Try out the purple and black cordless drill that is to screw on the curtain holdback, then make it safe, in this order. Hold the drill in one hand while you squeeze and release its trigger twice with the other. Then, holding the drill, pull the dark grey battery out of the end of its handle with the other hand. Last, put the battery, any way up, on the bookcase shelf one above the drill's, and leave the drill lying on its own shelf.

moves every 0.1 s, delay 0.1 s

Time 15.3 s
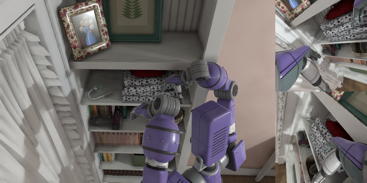C543 R538675433500600500432500573096t515488623i521606624m504606625r487607622e605675442 L506675390500600500568500427096t515512623i521394624m504394625r487393622e510675316

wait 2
Ri501500500r500489501
Ri502500500m501500500r500458494
Ri502500500m502500500r502437467
Rm502500500r503450448
Rr502478458
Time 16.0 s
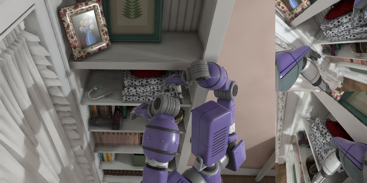C543 R538675433500600500432500573096t515488623i523605624m505606625r488550602e605675442 L506675390500600500568500427096t515512623i521394624m504394625r487393622e510675316

Rr501496479
Rr500499493
Rr500500495
hold
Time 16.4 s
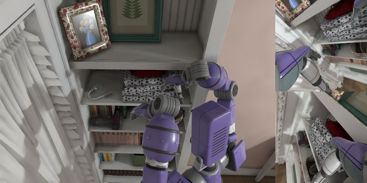C543 R538675433500600500432500573096t515488623i523606624m506606625r490539569e605675442 L506675390500600500568500427096t515512623i521394624m504394625r487393622e510675316

Rr500501498 L499501502501499499500
L498502505503497497500
L496503508506495495500
L494504511508494494500
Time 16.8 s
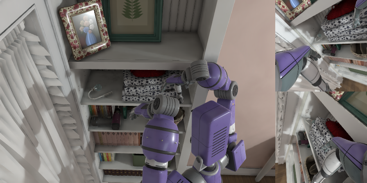C543 R538675433500600500432500573096t515488623i523606624m506606625r490540566e605675442 L506676392503600503570500429096t515512623i521394624m504394625r487393622e509676316

L493505514509492492500
L492506517511490489500
L490508519513488486500
L489509521515486484500
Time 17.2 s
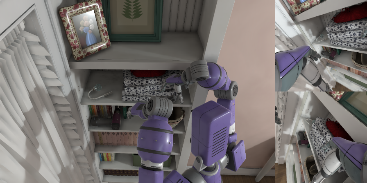C543 R538675433500600500432500573096t515488623i523606624m506606625r490540566e605675442 L503678399515597519579500439096t515512623i521394624m504394625r487393622e506678315

L487509523516485481500
L487509523517484479500
L486510524518483476500
L485510524518482473500
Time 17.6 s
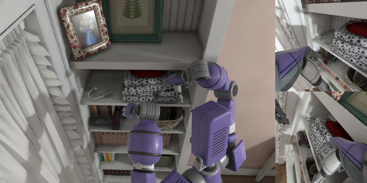C543 R538675433500600500432500573096t515488623i523606624m506606625r490540566e605675442 L498682410534581547589487457096t515512623i521394624m504394625r487393622e500681313

L484511524518481469500
L483512523518480467500e483515495
L482513521518480464500e482517494
L481514519518480461500e484517493
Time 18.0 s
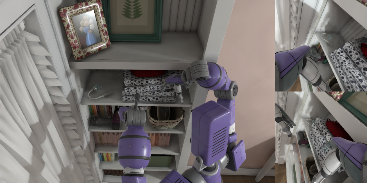C543 R538675433500600500432500573096t515488623i523606624m506606625r490540566e605675442 L491685421546545576585454475096t515512623i521394624m504394625r487393622e494688311

L481515516517480458500e485517493
L481516513516481456500e486517493
L480518511515482454500e486518494
L481521508514483453500e487518495
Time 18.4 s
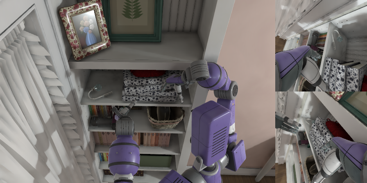C543 R538675432500600500432500573096t515488623i523606624m506606625r490540566e605675442 L483690429534495594548415478096t515512623i521394624m504394625r487393622e487695308

L482522505513485452500e488519493
L483523502513486451500e489519493
L484525500512487451500e490519493
L487526499512489450500e491519493
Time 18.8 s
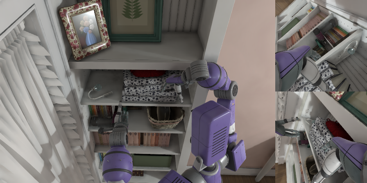C543 R538675433500600500432500573096t515488623i523606624m506606625r490540566e606675442 L473698431496464593487408464096t515512623i521394624m504394625r487393622e483703304

L489527498511491451500e490521494
L490526496511492452500
L493525494510494455500
L495524494510495457500e494518494
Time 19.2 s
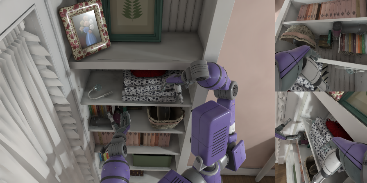C543 R538675433500600500432500573096t515488623i523606624m506606625r490540566e605675442 L467710429456467583437445445096t515512623i521394624m504394625r487393622e479711302

L496523494510496458500e495517495
L498522494510497461500e496516495
L499519493509497465500e497515495
L500516494509498469500e497514496
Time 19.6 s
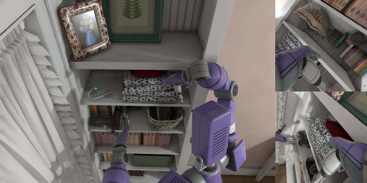C543 R538675433500600500432500573096t515488623i523606624m506606625r490540566e605675442 L465721426437488576423500436096t515512623i521394624m504394625r487393622e477718300

L501513494509498473500e498511496
L501513495507499476500e499508497
L501510495506500480500e499509497
L500508496505499484500e499508498
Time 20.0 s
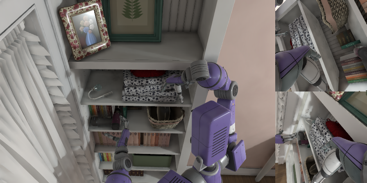C543 R538675433500600500432500573096t515488623i523606624m506606625r490540566e605675442 L465727424433505574432537437096t515512623i521394624m504394625r487393622e476723298

L501504497504499488500e500504498
L501505498502500492500e500502500
Le500502500
hold
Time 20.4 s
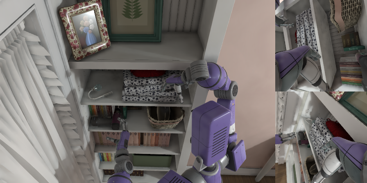C543 R538675433500600500432500573096t515488623i523606624m506606625r490540566e605675442 L465730422434512574440551439096t515512623i521394624m504394625r487393622e476724297

L500500500500500500500
hold
hold
L494504506498500496500t500495501i500505501m500505500r500505500
L488509513496500491500t500490501i500510501m500511500r500511500
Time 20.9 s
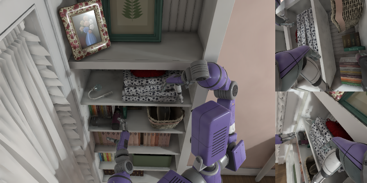C543 R538675433500600500432500573096t515488623i523606624m506606625r490540566e605675442 L465730423434513574440551439096t515512623i521395624m504394625r487393622e476723299

L483513519494500487500t500489501i500512501m500512500r500512500
L480515522493500484500t500487500i500512500m500512500r500512500
L480515522492500484500t500488500i500511500m500512500r500512500
L480514521492501484500t500488500i500511500m500512500r500512500
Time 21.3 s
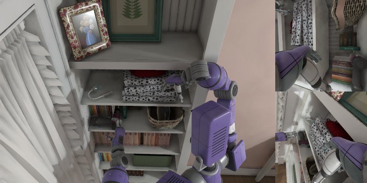C543 R538675433500600500432500573096t515488623i523606624m506606625r490540566e605675442 L457736431439532572451557434073t515497624i521410626m504409625r488408622e474716308

L481513521492501483500t500493500i500503500m500502500r500506500
L482512519492500483500t501479498i500511499m500505499r500504500
L483511518492499483500t500498500i500502500m500503500
L484510517492500483500t501486498i500510499m500508499
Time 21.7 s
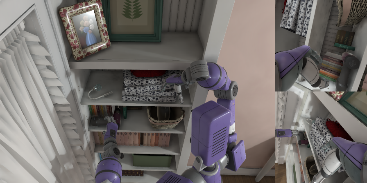C543 R538675433500600500432500573096t515488623i523606624m506606625r490540566e605675442 L450743439451555567466559427046t516480624i521421625m504417625r488418622e471713319

L486509515493500484500t499508500i500497500m500501500
L486509513493500484500t499507500
L488507511492500484500
L490506510492499483500
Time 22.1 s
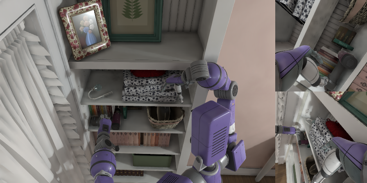C543 R538675433500600500432500573096t515488623i523606624m506606625r490540566e605675442 L444748446467573560480557420050t515485624i521420625m504420625r488418622e470712328

L491505509492499483500
L492505507492500484500
L493503505493500487500
L495502504495499490500e500500512
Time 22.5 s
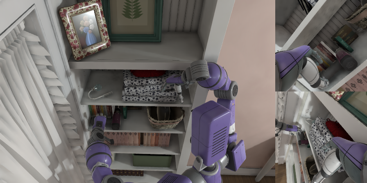C543 R538675433500600500432500573096t515488623i523606624m506606625r490540566e605675442 L441750449487585550494550414053t515487624i521419625m504419625r488418622e470710337

L498501502498499494500
hold
L500500499
hold
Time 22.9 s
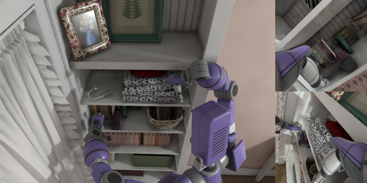C543 R538675433500600500432500573096t515488623i523606624m506606625r490540566e605675442 L441751449493588548498547412053t515487624i521419625m504419625r488418622e470710338

L500500501
L501503508
L502506516
L502510523500501500500
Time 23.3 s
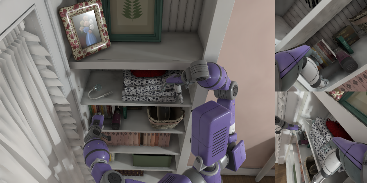C543 R538675432500600500432500573096t515488623i523606624m506606625r490540566e605675442 L441751451493588548498547412053t515487624i521419625m504419625r488418622e469711341

L502514528
L501520527
L500523523500500501500
L499522516
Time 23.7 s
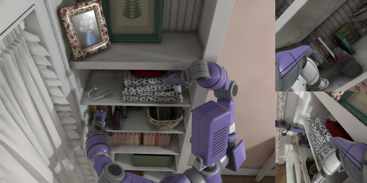C543 R538675433500600500432500573096t515488623i523606624m506606625r490540566e605675442 L441758462494588547497547412053t515487624i521419625m504419625r488418622e468716352

L499519510
L499513506
L499509504
L500504502
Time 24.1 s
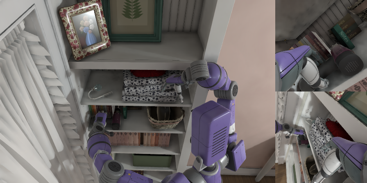C543 R538675433500600500432500573096t515488623i523606624m506606625r490540566e605675442 L441766467493588547496547412053t515487624i521419625m504419625r488418622e468720356

hold
hold
L500502501t501497500i500503500m500502500r500503500
Lt501495500i500505500m500504500r500505500
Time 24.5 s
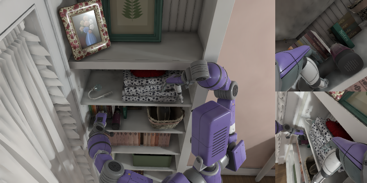C543 R538675432500600500432500573096t515488623i523606624m506606625r490540566e605675442 L441766467493588547497547412051t514486624i521420625m504420625r488419622e468721356

Li500505500m500504500r500505500
Lt501496500i500505500m500504500r500499500
Li500505500m500504500r500499500
Lt500497500i500504500m500504500
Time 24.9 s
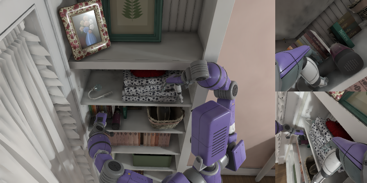C543 R538675433500600500432500573096t515488623i523606624m506606625r490540566e605675442 L441766467493588547496547412041t515481624i521426625m504425625r487420622e468721356

Lt500502500i500499500m500501500
Lt501485497i500509498m500503499r500502500
Lt503468491i499518496m500508498r500505499
Lt505456483i499526492m500513496r500507499
Lt504459483r500507499
Lt505458483i500527492m501515496
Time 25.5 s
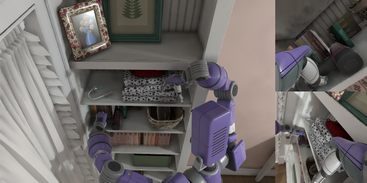C543 R538675433500600500432500573096t515488623i523606624m506606625r490540566e605675442 L441767467493588547496547412036t515478624i520427625m504427625r487422621e467721356

Lt504458482i500527491r501507499
hold
hold
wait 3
L501498500
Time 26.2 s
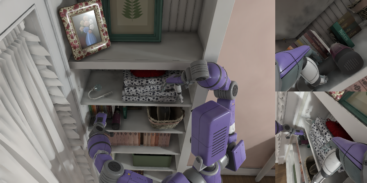C543 R538675433500600500432500573096t515488623i523606624m506606625r490540566e605675442 L441767467493588547497547412036t516478624i522428625m505427625r488423621e468721356

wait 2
L501495499500500504500
L502491499500500510500
L503486498501500515500
L504485497501500518500
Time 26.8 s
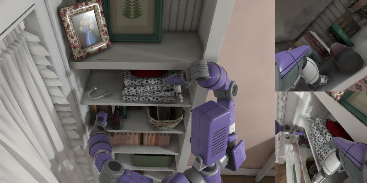C543 R538675433500600500432500573096t515488623i523606624m506606625r490540566e605675442 L441765467484587547492547412036t516478624i522428625m505428625r488423621e469717355

L505485496501500518500
L506485496501500518500
L507486495501500518500
L508487494501501518500e509481495
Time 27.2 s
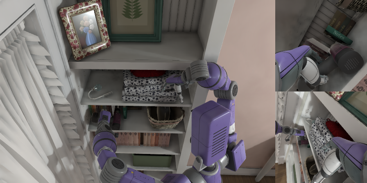C543 R538675433500600500432500573096t515488623i523606624m506606625r490540566e605675442 L442758466462579549479544413035t516478624i522428625m505428625r488423621e473707353

L508488493501500518500e507485494
L508489492501500518500e506488493
L509489491501500518500e506489493
L510489491501500518500e505491493
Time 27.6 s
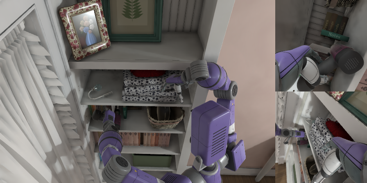C543 R538675433500600500432500573096t515488623i523606624m506606625r490540566e605675442 L445753463442564549468537413035t516478624i522428625m505427625r488423621e476701350

L511492491501500518500e503494494
L511492490501501518500e501497493
L511492489501501518500e499500491
L512492489502500517500e498501491
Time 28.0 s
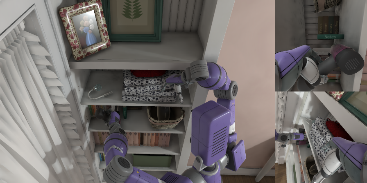C543 R538675433500600500432500573096t515488623i523606624m506606625r490540566e605675442 L449749459426545550458528413035t516478624i522428625m505427625r488423622e477699347

L512492488502500518500e497503492
L512493488501500518500t502457481e496505492
L512491488501500517500e496506492
L511490489502500515500e496506492
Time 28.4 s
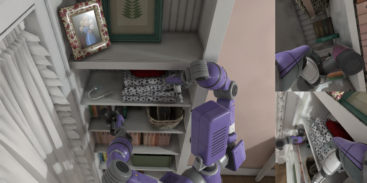C543 R538675433500600500432500573096t515488623i523606624m506606625r490540566e606675441 L453746454417523550452516414035t516478624i522428625m505427625r488423621e475700343

L507496492501500509500e497505497
Le499502498
hold
L500497500
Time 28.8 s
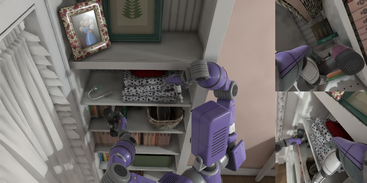C543 R538675433500600500432500573096t515488623i523606624m506606625r490540566e606675442 L456744452415513550451511414035t516478624i522428625m505427625r488422622e475701342

R501500499t500503501i500494501m500497500 L501498497
R501496493502501502500t500508501i500492501m500492500 L501497485501500500500e494509482
R500492486504502504500t500512501i501493501m500488500 L500496472501500501500e492514466
R500488482504502505500t500506500i501495500m500495500 L500493464500501502500
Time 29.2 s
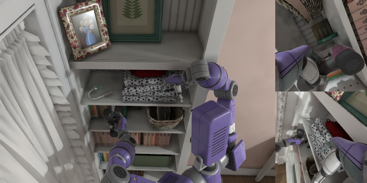C543 R537674432498600502433498574091t515493624i523598625m506601625r490540566e605674440 L456744448415513550451511414035t516478624i522428625m505427625r488422622e473705335

R500484480505502506500t500504500i500495500m500495500 L501487463499503504500
R498487480503502505500t500505501i500497500m500497500 L504486467496505504500
R495488478501501505500t500518501i499492501m500490500r500500497 L504482473494506505500
R491488478500501505500t500503500i500499500m500499500r500500499 L504478477493507507500
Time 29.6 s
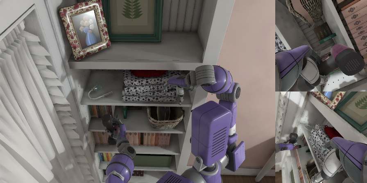C543 R536668423490599507435488575077t515501625i524593626m506594625r490540566e604671433 L457739433417510555445505416035t516478624i522428625m505427625r488422622e476705315

R489488479498501505500t500496499i500501500r500500501 L505475478491508508500
R487491482496500505500 L506475479491508508500
R486494486493499504500r500500501 L505475480491509509500
R483497489490499503500t500498500 L505478481490509510500
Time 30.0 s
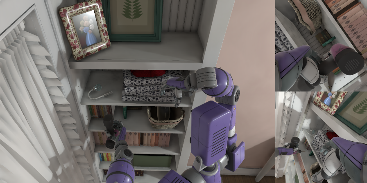C543 R531664414483599503437487576076t515502624i524593626m506593625r490540566e599670426 L459729424423508564436486424035t516478624i522428625m505427625r488422622e487700302

R480500491488499501500 L505479480490509510500
R478503493487498499500 L505481478491509510500
R477506494485498498500 L505483476492509510500
R476509496483498497500 L505486476492508511500
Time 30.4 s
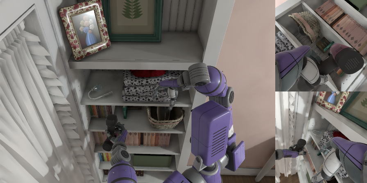C543 R522664410483597484435501576078t515500624i524593626m506593625r490540566e590671425 L462721415433506574429466438035t517477624i522427625m505427625r488423622e497696294

R476512497483498496500 L505487477492508512500t500458482e517501483
R477514498483498495500 L506489477492508512500e515505483
R478515498483499494500 L506490475492508511500e514507483
R478518498484500493500e478511500 L507492474492508512500
